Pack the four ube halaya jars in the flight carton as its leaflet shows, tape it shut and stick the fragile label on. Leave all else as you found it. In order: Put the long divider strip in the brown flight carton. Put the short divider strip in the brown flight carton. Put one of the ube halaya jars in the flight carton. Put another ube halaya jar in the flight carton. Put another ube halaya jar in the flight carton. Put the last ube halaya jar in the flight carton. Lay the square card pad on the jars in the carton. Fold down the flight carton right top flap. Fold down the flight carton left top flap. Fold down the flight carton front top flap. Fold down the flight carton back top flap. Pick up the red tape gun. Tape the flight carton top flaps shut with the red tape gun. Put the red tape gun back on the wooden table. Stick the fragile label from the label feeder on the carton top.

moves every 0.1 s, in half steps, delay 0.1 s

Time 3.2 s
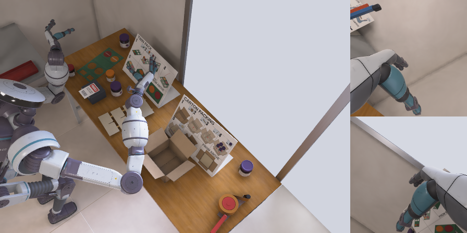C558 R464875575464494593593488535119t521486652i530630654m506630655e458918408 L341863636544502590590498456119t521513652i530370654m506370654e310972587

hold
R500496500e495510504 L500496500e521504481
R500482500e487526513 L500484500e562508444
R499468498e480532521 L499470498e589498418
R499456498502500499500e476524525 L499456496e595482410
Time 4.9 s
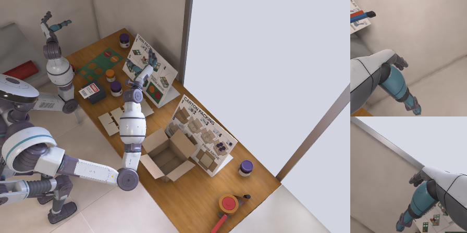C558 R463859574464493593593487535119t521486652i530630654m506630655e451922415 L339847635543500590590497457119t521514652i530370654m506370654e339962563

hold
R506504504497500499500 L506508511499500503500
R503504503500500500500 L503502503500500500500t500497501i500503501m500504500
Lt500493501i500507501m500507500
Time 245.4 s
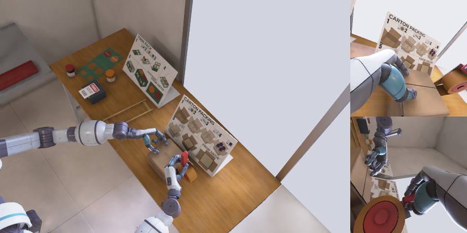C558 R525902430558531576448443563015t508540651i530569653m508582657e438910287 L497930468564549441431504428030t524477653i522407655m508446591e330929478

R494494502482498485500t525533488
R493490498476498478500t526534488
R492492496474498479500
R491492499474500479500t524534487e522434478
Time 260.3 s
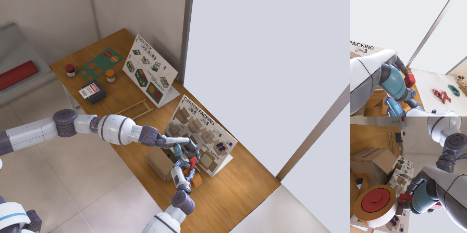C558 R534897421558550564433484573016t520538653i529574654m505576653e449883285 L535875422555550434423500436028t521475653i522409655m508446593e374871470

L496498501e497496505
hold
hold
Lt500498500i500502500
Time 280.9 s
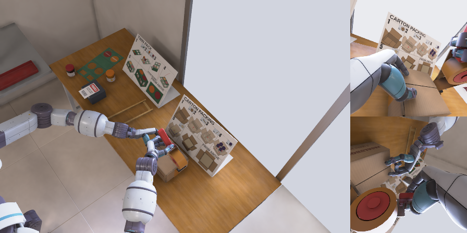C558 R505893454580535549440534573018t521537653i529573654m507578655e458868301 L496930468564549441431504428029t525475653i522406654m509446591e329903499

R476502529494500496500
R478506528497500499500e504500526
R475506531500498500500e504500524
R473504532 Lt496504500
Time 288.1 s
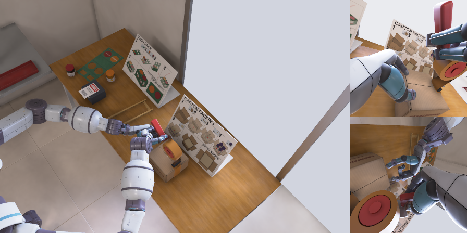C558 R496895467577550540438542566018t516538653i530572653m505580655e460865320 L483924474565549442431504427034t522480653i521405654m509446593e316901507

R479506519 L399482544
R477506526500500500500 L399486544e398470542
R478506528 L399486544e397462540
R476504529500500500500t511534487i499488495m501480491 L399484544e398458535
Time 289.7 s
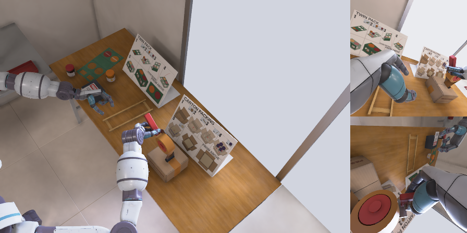C558 R488896475578549538439546565018t517538653i529573653m505580655e460865329 L415906518564549442431505428034t522480653i521405654m509446593e250860524

hold
hold
hold
hold
Rt515534487 L501502502
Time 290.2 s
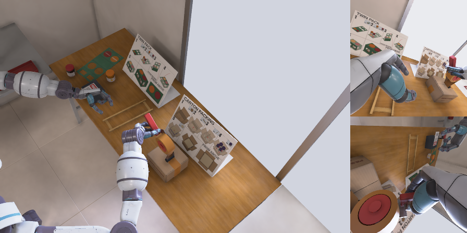C558 R488896475578549538439546565018t517538653i529573654m505580655e460865329 L415906518564550441431504428034t522480653i521405654m509446593e250860524

L503502501
L502502499
hold
hold
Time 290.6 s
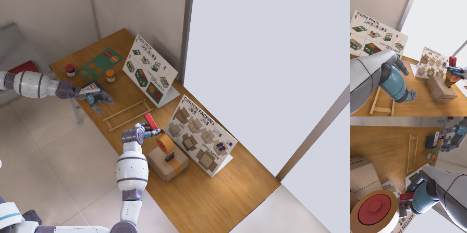C558 R488896475578549538440546565018t517538653i529573654m505580655e460865329 L416906518564550441431504428034t522480653i521405654m509446593e250860524

R499504503t516534487
R489504516501500502500
R476506531500500500500
R469506542e497498537
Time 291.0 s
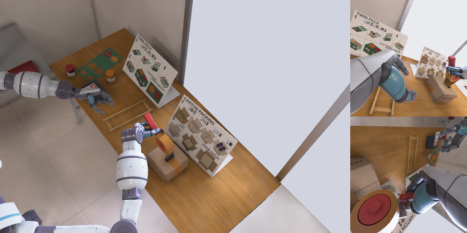C558 R486896478579549538440548564018t518538653i529573654m505580655e460865333 L416906518564550441431504428034t522480653i521405654m509446593e250860524

R467506542501500502500
R469504540500500500500t517535487
R467508540
R469506540502500499500
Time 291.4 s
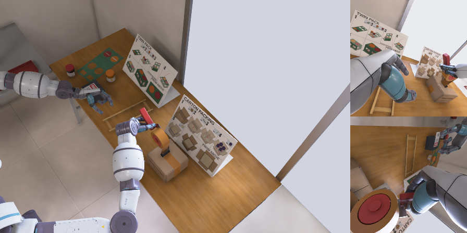C558 R479897488580548536441550563018t518538653i530573654m505580655e459864342 L416906518564550441431504428034t522480653i521405654m509446593e250860524

R469506540
R469506540501500502500
R470506537501500502500
R481504525503500501500
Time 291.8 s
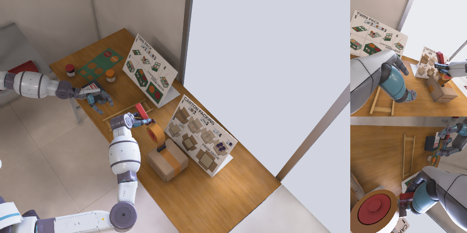C558 R473898495580548535442552562018t518538653i530573654m505580655e457864351 L416906518564550441431504428034t522480653i521405654m509446593e250860524

hold
Rt518535487m501479490
hold
R502502499503500501500
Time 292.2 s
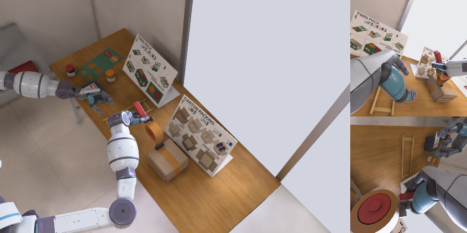C558 R472898496581548535442553562018t518538653i530573654m504580655e457865353 L416906518564550441431504428034t522480653i521405654m509446593e250860524

R499502503494500494500
R497500505485500486500 L501502502
R496498508480500483500e493468538
R496496508477500482500
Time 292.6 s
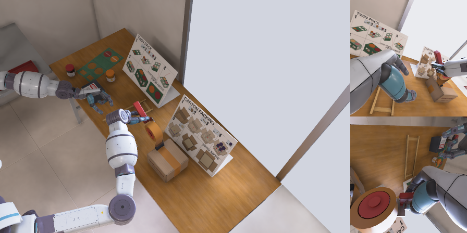C558 R472898496585543530447565555017t522538653i530574654m504578654e456860358 L416906518564550441431504428034t522480653i521405654m509446593e250860524

R496496506478498484500t514534486i499486494m502482491
R497494503477496487500
R499492503475494487500t510533487i499484494m502485492
R501492502475494487500
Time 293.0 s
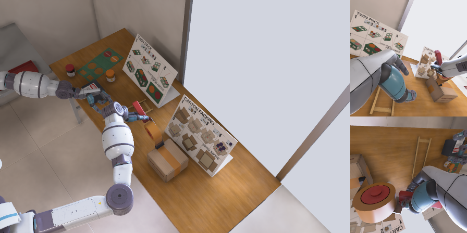C558 R471896497589538525454580540015t529540653i529577654m504574653e454854367 L416906518564550441431504428034t522480653i521405654m509446593e250860524

R499494503485496492500t505531488i500482494
hold
Rt501530488i501480493m502489494
hold
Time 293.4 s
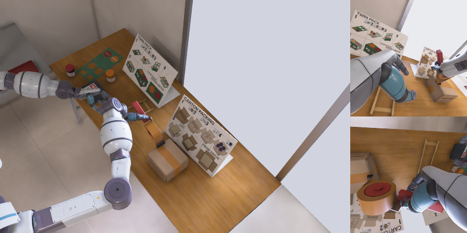C558 R471896497590537524457584533014t531540653i529577654m505572652e453852370 L416906518564550441431504428034t522480653i521405654m509446593e250860524

Rt499530488
hold
R499498503499498503500
R500494506494496506500t497530488
R499490511490496509500
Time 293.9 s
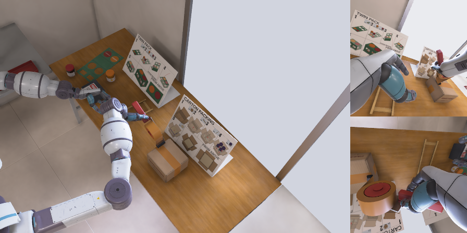C558 R471895498589539525454584531014t530540653i529577654m506572652e452851371 L416906518564550441431504428034t522480653i521405654m509446593e250860524

R499490511489494512500
R499490511489494512500t494531488i500479493m501492496
R501488508489494510500
R498490507490496508500t491531488m500494498
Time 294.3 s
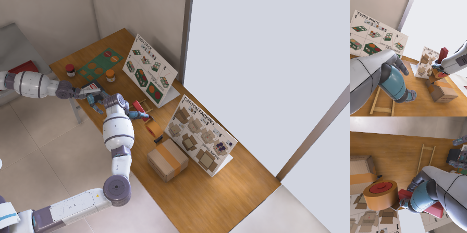C558 R471894500584548525447581524012t533540653i528577654m506568650e451850375 L416906518564550441431504428034t522480653i521405654m509446593e250860524

hold
Rt489531488i501478492m500494498
R500498500
Rt488530488m501494497
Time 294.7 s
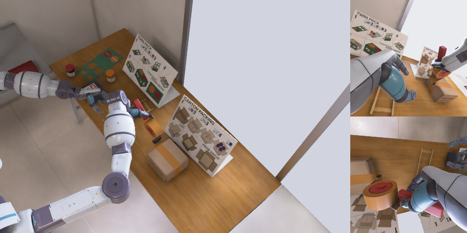C558 R471894501582551525444580521013t531540653i529577655m506569651e450849376 L416906518564550441431504428034t522480653i521405654m509446593e250860524

L504494499497498503500t500496500i500502501
Rt488531487 L512482498491490511500t500495500i500504501
L520472498487484517500e520494504
R499496498497500499500t488531487 L525466500485480520500t500493499i501507499m500500499
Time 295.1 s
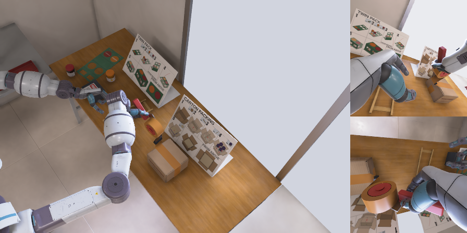C558 R471894501582551525444580521014t529540653i529577655m506570651e450849376 L417904518564550442434498425030t522477653i522407655m509446593e252859524

L526464502484480522500t499500500i500502500m499500500
R497498499497500497500t487531487m500493497 L528460501482478523500t499500500m499500500
L529460499483478525500t500502500m500500501
L529460499483478525500
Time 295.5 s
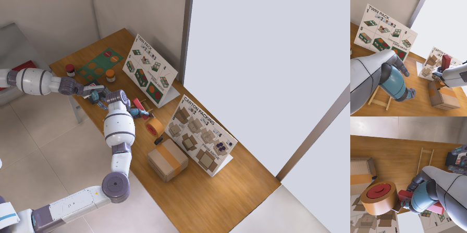C558 R471894500583551524445581520014t527540653i529577655m506572651e450849376 L423897518565553445448478418026t521475653i522410655m508446593e259857526

Rt488531487i500479492m501491497 L529460499483478525500
L529462499483478525500e559464506
L529460499483478525500e558460504
R498498501t488531487 L529460499483480525500e564462502
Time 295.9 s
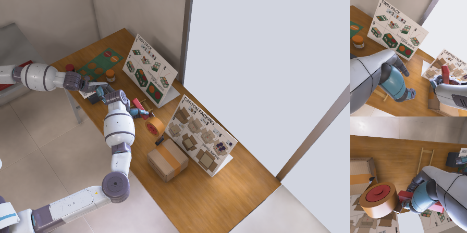C558 R471894500583551524445581520015t525539653i528576654m506573652e450849376 L429889518564557448467459415027t521475653i522409655m509446593e271850527

L529460499483480525500e565462500
L529464499481478525500
L532458500482478523500
L529462499483480525500
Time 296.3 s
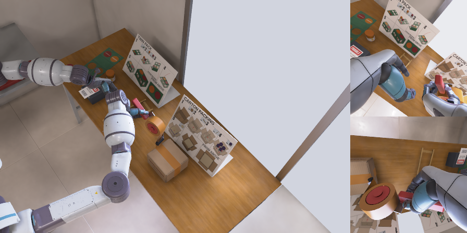C558 R471893501583551524445581520015t522539653i528576654m506574652e450849376 L435881518562560450488444418027t521475653i522409655m509446593e284843526

L529462499483480525500
L529460499483478525500
L532460500483478525500
L532460500481480525500
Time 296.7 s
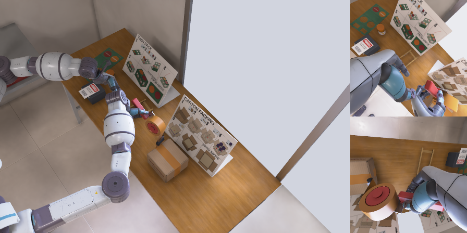C558 R471894501583551524445581520015t522539653i528576654m506574652e450849376 L441873518559564451511433426027t521475653i522409655m509446593e299836524

L529462499480480523500e579460476
L529462499482478523500
Rt491532486i501481493m501490497 L529464499484478522500
L529476493485484520500
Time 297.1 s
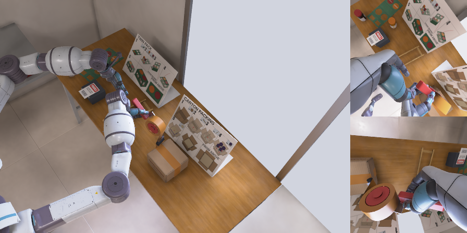C558 R471894501583551524445581520015t521539653i528576654m506574652e450849376 L447865518555567450533428440027t521475653i522409655m509446593e315829518

L530492488490488514500
L530514482496494508500
L527526479
L518522484
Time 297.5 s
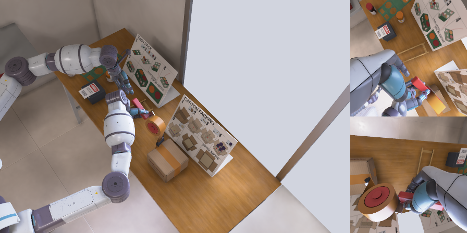C558 R471894501583551524445581520016t520539653i529576654m506575653e450849376 L454866514553569450544428447027t521475653i522409655m509446593e324829514

L506508494500500500500
hold
hold
hold
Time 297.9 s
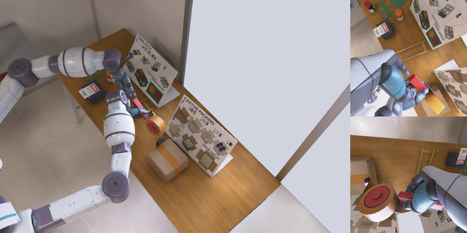C558 R470894501583551524445581520016t519539653i529576654m506575653e450849376 L455867514553569450544428447027t521475653i522409655m509446593e325829514

hold
R495502504500504494500 L495508510497500499500t500502500i500498499
R490506509503510491500e492496515 L490516520493502498500
R485510513504512488500e491496518 L486520528491504497500
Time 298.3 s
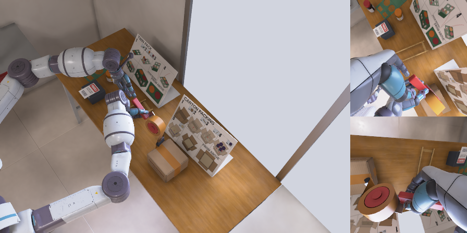C558 R470894501585548522447582523016t519539653i529576654m506575653e449849378 L454869515553567448543426448029t521476653i522408654m509446593e324831514

R485508513504512488500t495531487e490498520 L486520528491504497500
R485510511503512491500e489502518 L488520527492504496500
R487508511503512491500e488502521 L491518524492504496500
R486510509503512489500e488502521 L488518523492504496500
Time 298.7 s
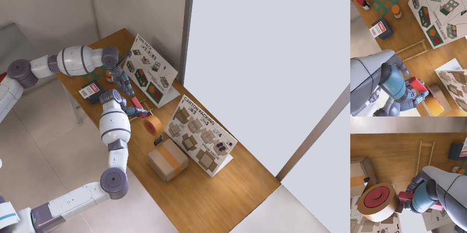C558 R467896504589542516455584530016t519539653i529576654m506575653e447849382 L452873521553563443540422452030t521477653i522407654m509446593e322835516

R487510511504512488500e488502521 L487520525492504496500
R487508513504512488500e487502523 L488520527491504497500
R487508513503512491500e486504521 L489518525491502497500
R492506507e491502511 L492512515
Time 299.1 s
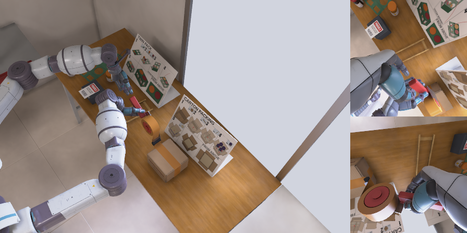C558 R465899506593535509464586537016t519539653i529576654m506575653e445851386 L449877526552558437537418456030t521477653i522407654m509446593e321839517

R496500501e497498503
R499496496499500498500
hold
Rt496531487m500490496
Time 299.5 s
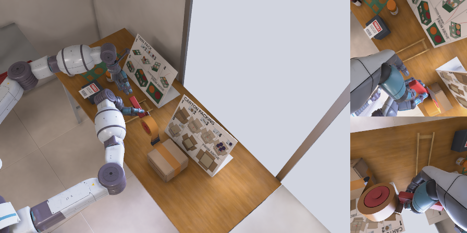C558 R465899506594534508466586538016t519539653i529576654m506575653e444851386 L449877527553557437537418456030t521477653i522407654m509446593e320839517

hold
hold
R498500501497500499500
R497498499 L498498501
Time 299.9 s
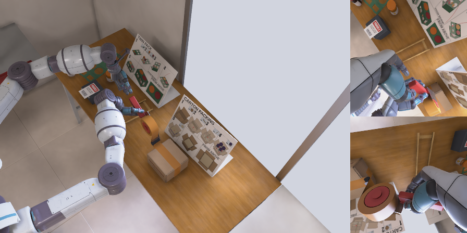C558 R465899506594534508465586538016t519539653i529576654m505575653e444851387 L449877527553557437537418456030t521477653i522407654m509446593e320839517

R497498499
hold
hold
Rt497531487 L506508492500502500500t500498500
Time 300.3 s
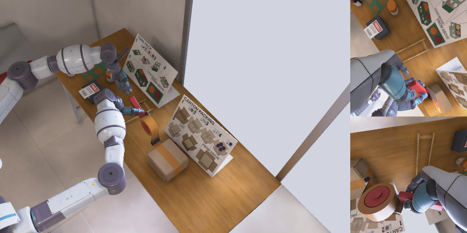C558 R465899506594534508465586538016t519539653i529576654m505575653e444851387 L449877527553557437537418456030t521477653i522407654m509446593e320839518

L511514484t500495500i500503500
L514520479
L513518481498500501500i500503500
L513518481t500497500i500503500e511502496
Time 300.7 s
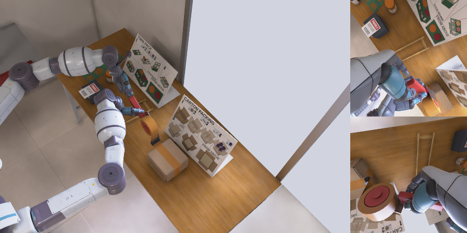C558 R465899506594534508465586538016t519539653i529576654m505575653e444851387 L451881523552557436537418456024t521472653i522410654m509446593e322841517

L513518483t500497500i500503500
L513518481500502500500i500503500
L511518482t500502500i500500501
L506510487t501494499i501506499m500500498
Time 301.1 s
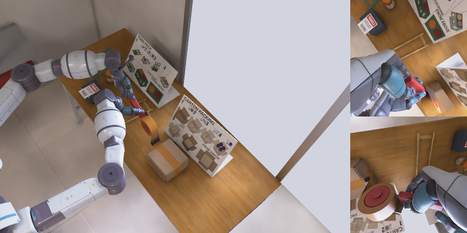C558 R465899506594534508465586538016t519539653i529576654m505575653e444851387 L454885520551557436536418456020t521470653i522412654m509446593e324842516

Rt498531487 L503504495t500501500i500500501m500500499
Lt500500501i500502500
Lt500492498i501510498m500500498
Lt500501501i500501500m500500501
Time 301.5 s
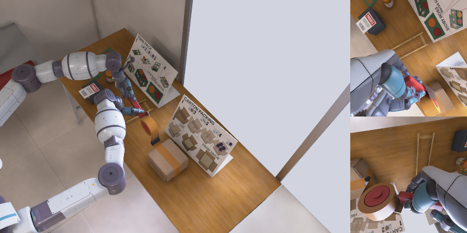C558 R465899506594534508465586538016t520539653i529576654m505575653e444851387 L455885519551557436536418456017t522468653i523416655m509446592e324843516

Lt500501500
hold
hold
L499498498
hold
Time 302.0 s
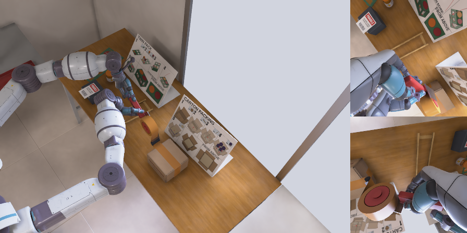C558 R465899506594534508465586538016t520539653i529576654m505575653e444851387 L455885519551557436536418456019t521469653i523415655m509446593e324843516

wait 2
Lt500497500i500504500
Lt500495500i501506500
hold
Lt500496500i501506500
Rt499532487i500480492m501491497 Lt500497500i500505500
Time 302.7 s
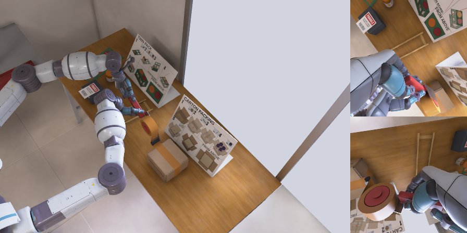C558 R465899506594534508465586538016t520539653i529576654m505575653e444851387 L455885519551557436536418456011t522465653i524421655m509446593e324843516

Lt500497500i500505500
Lt500496500i500501500
Lt500496499i501507498
Lt501483495i503519494m500500497
Lt503472490i506530488m500501496
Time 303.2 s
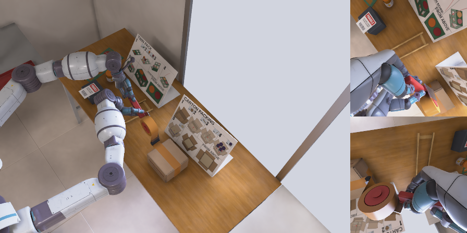C558 R465899506594534508465586538016t521539653i530576654m506575653e444851387 L455885519551557436536418456007t522462653i524425655m509446592e324843516

Lt503468488i506532486
Lt502468488i501533485m500500496
R497500499497500499500 Lt502468487m500500496
Lt507468487m500500496
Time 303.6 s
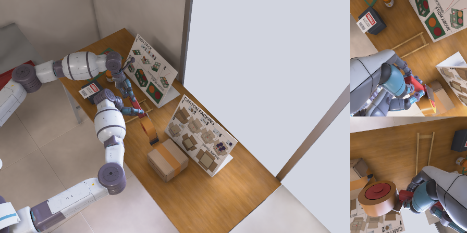C558 R465899506594534508466586538015t523541653i529578655m506575654e444851387 L455885519551557436537418457004t519461653i528427655m509446588e325842516

Li502531486m500500496
R499502503494498500500 L495506504496498499500
R498510507489494497500 L490518509489496499500t510468488m500500496
R496518512484492497500 L486528515485492499500
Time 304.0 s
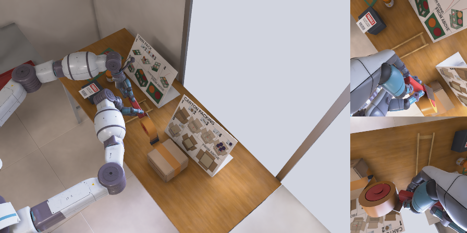C558 R464900506594534509465587534015t523541653i530578654m506575654e443851388 L454887519553555435537417459005t518461653i525427655m509446583e324844516

R494520515482492497500t495530488i500477492 L485532518483492499500m500499497
R494518515480492498500 L485532518481492500500
R496518512480492498500 L486532515481492500500
R495520510482494497500 L487534513484494497500t511467487m500499498
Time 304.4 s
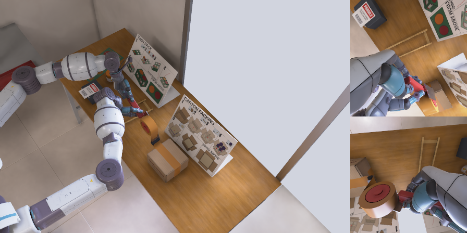C558 R463904509593535510464590522015t522540653i530577654m506575653e440851393 L452892523556548433539413471005t519461653i525426655m509445580e321850517

R495524510485498494500 L487538513487496494500e484526507
R494528508488500489500 L489540512487500492500
R492528509487500487500 L489542512489500491500
R494530506488500489500 L489544510489500491500
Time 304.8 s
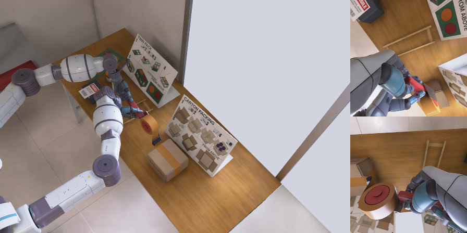C558 R462909511594532509467594513016t521540653i530576654m506575653e436854399 L450900525560538430535409481006t520462653i525426655m509444578e318857519

R494530506488500489500 L490542508489500491500
R497522503491500490500 L493534504491500492500
R499510503
L497504499
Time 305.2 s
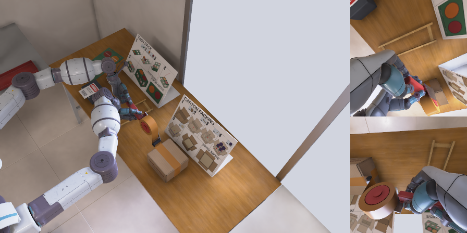C558 R461915512596527507473596507016t521540653i530576654m506575653e432856403 L449907527562530428530406487006t520461653i525426655m509444578e316863519

hold
Lt511467487i505531487
R499500498501504497500 L499500498502504499500
R497502497506506494500e500496500 L499500498507508496500
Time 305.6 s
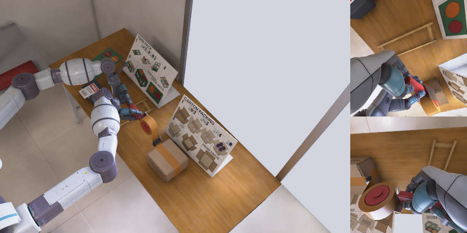C558 R461915512596527507473596507016t521540653i530576654m506575653e432856403 L449907527562530428530405487006t520462653i524426655m509444578e315863519

R496504495510510491500 L501500496510510492500
R496502493511510490500 L502498493512510492500
R498502492508508491500 L501500491509508495500
R502502493 L503500491
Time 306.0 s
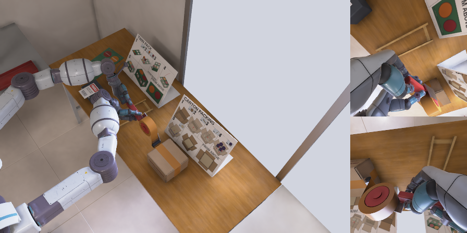C558 R461916511598522503478596516016t520539653i530576654m506575653e433856402 L449907526559532426524405478006t521462653i524426655m509444578e314863519

R506500494 L506502492
R506500492 L508502491
R504500494 L506502492
hold
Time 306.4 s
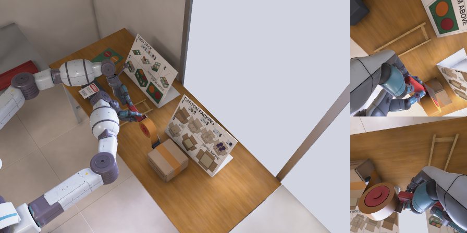C558 R462916509598521502479596516016t520539653i530576654m506575653e434857401 L450908524559533426523406477006t521462653i524426655m509444578e315863519

Rt499532487m500492498
hold
L499498498500502500500
hold
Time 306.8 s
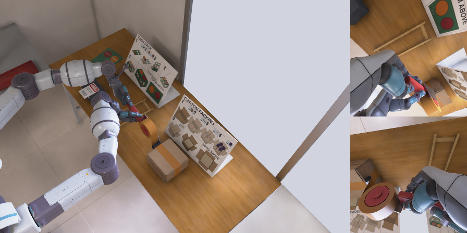C558 R462916509598521502479596516016t520539653i530576654m506575654e434857401 L450908524559533426523406477006t521462653i524426655m509444578e315863519

hold
R500498500 L501500497
R502498499
R504500499 L503502497
hold
R503498497
